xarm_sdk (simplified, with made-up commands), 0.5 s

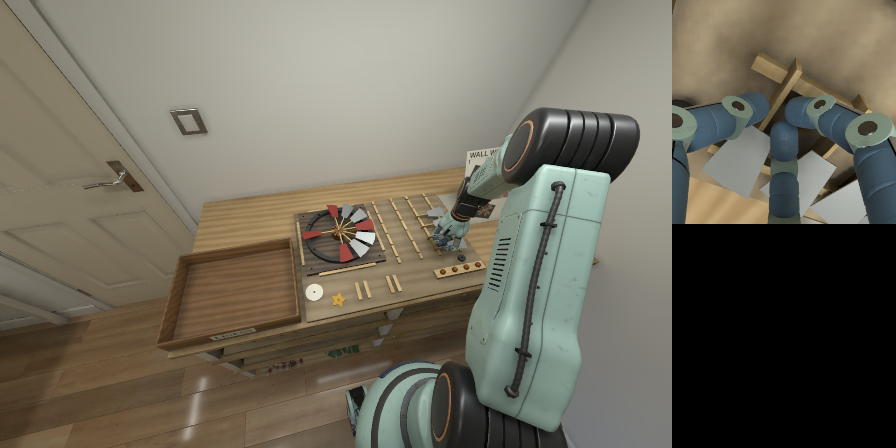R 430 -293 882, 0 -1 -100, 100 0 0, 10, tips 0 -19 146, 9 5 147, -9 5 146. Base. Head -12 50. Camera 45 194 1561, 63 -13 -77, -21 -98 0
arm.set_servo_cartesian([430.2, -293.0, 882.3, -179.8, 0.6, 90.2])
arm.set_gripper_position(59)
arm.move_thumb(0.0, -19.1, 146.1)
arm.move_index(8.5, 4.7, 147.0)
arm.move_middle(-8.5, 5.1, 146.3)
base.move(0.0, 0.0, 0.0)
head.move(-12.0, 50.0)

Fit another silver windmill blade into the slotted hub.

arm.set_servo_cartesian([429.7, -293.1, 872.7, -179.9, 0.6, 90.2])
arm.set_gripper_position(7)
arm.move_thumb(0.0, -15.1, 146.1)
arm.move_index(3.5, 1.7, 146.0)
arm.move_middle(-4.5, 3.1, 146.3)
base.move(-0.1, -0.1, 0.0)
